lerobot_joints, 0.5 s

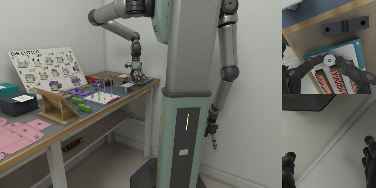R joints -16 10 -2 45 -6 -28 2, 150 -333 434, 1 -5 -100, 99 11 0, 126, tips 0 -75 145, 23 74 147, 0 74 147, -23 74 147. L joints 81 46 -115 125 -67 -22 15, 350 211 859, -1 1 -100, 86 50 0, 21, tips 0 21 144, 23 -84 142, 0 -17 146, -23 -90 139. Torso joints 817. Base. Camera -908 322 1207, 93 -11 -34, -11 -99 2
{"right_j1.pos": -16.4, "right_j2.pos": 9.8, "right_j3.pos": -2.4, "right_j4.pos": 45.2, "right_j5.pos": -6.4, "right_j6.pos": -27.9, "right_j7.pos": 2.1, "right_grip.pos": 100, "right_thumb_x.pos": 0.0, "right_thumb_y.pos": -75.4, "right_thumb_z.pos": 145.1, "right_index_x.pos": 23.0, "right_index_y.pos": 73.7, "right_index_z.pos": 146.7, "right_middle_x.pos": 0.0, "right_middle_y.pos": 73.7, "right_middle_z.pos": 146.7, "right_ring_x.pos": -23.0, "right_ring_y.pos": 73.7, "right_ring_z.pos": 146.7, "left_j1.pos": 81.5, "left_j2.pos": 46.4, "left_j3.pos": -115.3, "left_j4.pos": 124.8, "left_j5.pos": -67.2, "left_j6.pos": -22.3, "left_j7.pos": 15.5, "left_grip.pos": 17, "left_thumb_x.pos": 0.0, "left_thumb_y.pos": 21.4, "left_thumb_z.pos": 144.3, "left_index_x.pos": 23.0, "left_index_y.pos": -84.0, "left_index_z.pos": 141.7, "left_middle_x.pos": 0.0, "left_middle_y.pos": -17.5, "left_middle_z.pos": 146.0, "left_ring_x.pos": -23.0, "left_ring_y.pos": -89.8, "left_ring_z.pos": 138.8, "t1.pos": 816.6, "forward.pos": 0.0, "left.pos": 0.0, "turn_left.pos": 0.0}

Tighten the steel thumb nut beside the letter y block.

{"right_j1.pos": -16.3, "right_j2.pos": 9.8, "right_j3.pos": -2.5, "right_j4.pos": 45.0, "right_j5.pos": -6.4, "right_j6.pos": -27.8, "right_j7.pos": 2.1, "right_grip.pos": 100, "right_thumb_x.pos": 0.0, "right_thumb_y.pos": -75.3, "right_thumb_z.pos": 145.1, "right_index_x.pos": 23.0, "right_index_y.pos": 73.6, "right_index_z.pos": 146.8, "right_middle_x.pos": 0.0, "right_middle_y.pos": 73.6, "right_middle_z.pos": 146.8, "right_ring_x.pos": -23.0, "right_ring_y.pos": 73.6, "right_ring_z.pos": 146.8, "left_j1.pos": 78.0, "left_j2.pos": 47.2, "left_j3.pos": -110.9, "left_j4.pos": 124.5, "left_j5.pos": -70.2, "left_j6.pos": -23.3, "left_j7.pos": 78.1, "left_grip.pos": 19, "left_thumb_x.pos": 0.0, "left_thumb_y.pos": 22.1, "left_thumb_z.pos": 145.4, "left_index_x.pos": 23.0, "left_index_y.pos": -102.5, "left_index_z.pos": 129.4, "left_middle_x.pos": 0.0, "left_middle_y.pos": -19.2, "left_middle_z.pos": 146.1, "left_ring_x.pos": -23.0, "left_ring_y.pos": -102.2, "left_ring_z.pos": 129.5, "t1.pos": 817.1, "forward.pos": -0.2, "left.pos": -0.1, "turn_left.pos": 0.0}
